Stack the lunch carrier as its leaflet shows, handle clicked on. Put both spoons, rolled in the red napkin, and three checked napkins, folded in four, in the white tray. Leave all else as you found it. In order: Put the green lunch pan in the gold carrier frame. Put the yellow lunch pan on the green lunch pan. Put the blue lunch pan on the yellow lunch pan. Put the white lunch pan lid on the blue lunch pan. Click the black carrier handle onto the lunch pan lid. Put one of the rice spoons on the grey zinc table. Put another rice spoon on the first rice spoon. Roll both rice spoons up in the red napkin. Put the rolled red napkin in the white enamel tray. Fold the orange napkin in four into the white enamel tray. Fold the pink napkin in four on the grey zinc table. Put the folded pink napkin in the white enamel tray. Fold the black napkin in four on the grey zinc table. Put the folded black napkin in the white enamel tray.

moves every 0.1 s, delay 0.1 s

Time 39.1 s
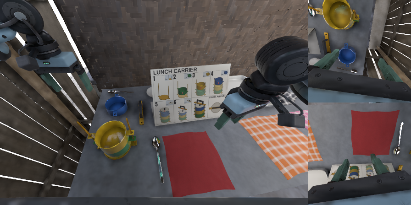C546 R562577297500600500406500466060e631534264 L425564326500600500400500501110e376525270 E500546

B504498496
B503499497
B502499497
hold
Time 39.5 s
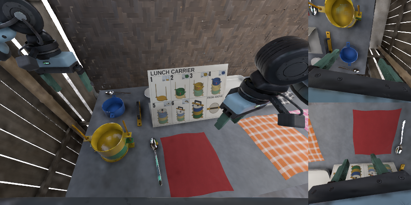C546 R562577297500600500406500466060e631534264 L425564326500600500400500501110e376525269 E500546

hold
hold
hold
hold
hold
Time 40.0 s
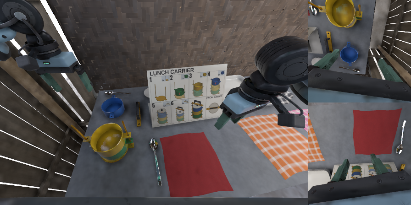C546 R562577297500600500406500466060e631534264 L425564326500600500400500501110e375525269 E500546

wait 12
L509510510500498500487
L519520521500495500475
L524526526500495500500
L523525526500495500480
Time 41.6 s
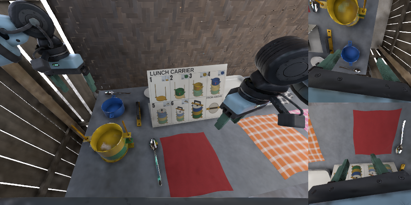C546 R562577297500600500406500466060e631534264 L431569331500600500400500496086e381527276 E500546

L522524524500494500500
L522524524501494500487
L522526524501495500500
L521527523500495500494
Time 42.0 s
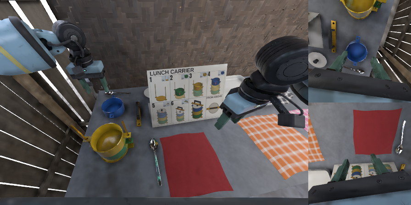C546 R562577297500600500406500466060e631534264 L440580342500600500401500488060e391531285 E500546

L518529521500496500500
L515531520501497500494e521511514
L513533518501497500500
L513534517501497500494
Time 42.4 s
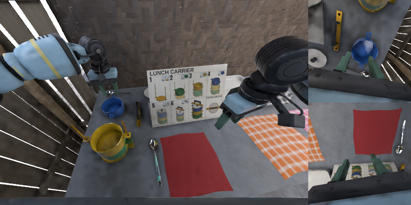C546 R562577297500600500406500466060e631534264 L448593351500600500402500483048e401536291 E500546

L512536517500498500500
L511532516500498500500
L508520510
hold
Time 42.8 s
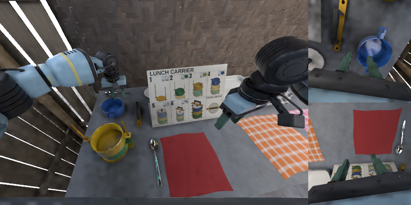C546 R562577297500600500406500466060e631534264 L453607357500600499402500479042e409543295 E500546

L500500500
hold
L500502500500500500494
L500511499
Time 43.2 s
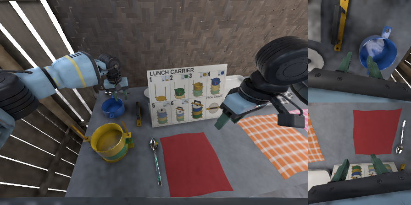C546 R562577297500600500406500466060e631534264 L453607358500600500402500479042e409544295 E500546

L499521499500500500489
L499526498
L499526498501500500496
L500523499
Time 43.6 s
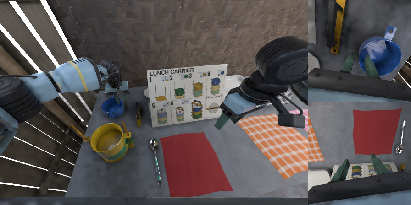C546 R562577297500600500406500466060e631534264 L453616357500600500402500479026e409549295 E500546

L500519500500500500500
L500511500
hold
L500500500
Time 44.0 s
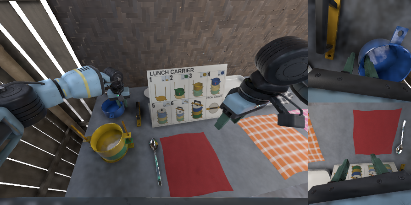C546 R562577297500600500406500466060e631534264 L453623357500600500402500479026e409551295 E500546

L500500500500500500474
hold
hold
hold
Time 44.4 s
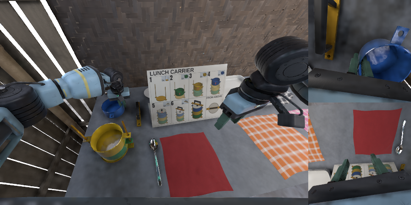C546 R562577297500600500406500466060e631534264 L453623357500600500402500479005e409551295 E500546

hold
hold
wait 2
L500490500
L500479500
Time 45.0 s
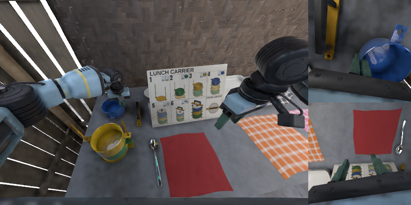C546 R562577297500600500406500466060e631534264 L453622356500600500402500479004e409551295 E500546

L500472499
L500471497500499500500
L498469495500493500500
L497467493499487500500e492481497
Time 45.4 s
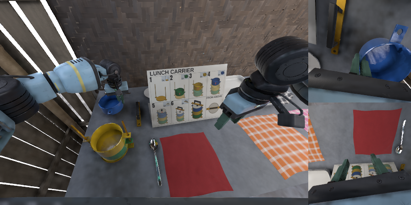C546 R562577297500600500406500466060e631534264 L452609356501600500403501475004e406545294 E500546

L497464491499483500500e491477495
L497464490500483501500
L497465490500483501500
L497469489499483500500
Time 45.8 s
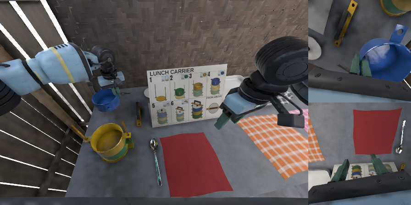C546 R562578297500600500406500466060e631534264 L451596352500600500411500454004e403538292 E500546

L497472488499484500500
L498478488500485500500
L498482487500485500500
L499484487499485500500
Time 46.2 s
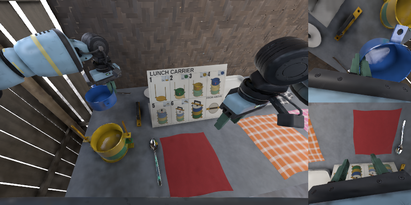C546 R562578297500600500406500466060e631534264 L450585347500600501426501432004e398531289 E500546

L499485487499484500500
L500485487500485500500
L500485487500485500500
L499485487499485500500
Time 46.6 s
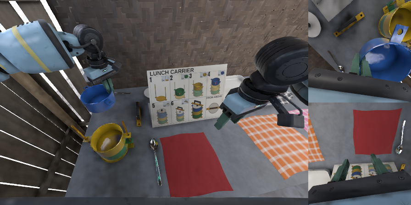C546 R562578297500600500406500466060e631534264 L450579342500600501442501419004e396529287 E500546

L499485487499485500500
L499486487499485500500
L499487487499485500500
L499488486499484500500e494491493
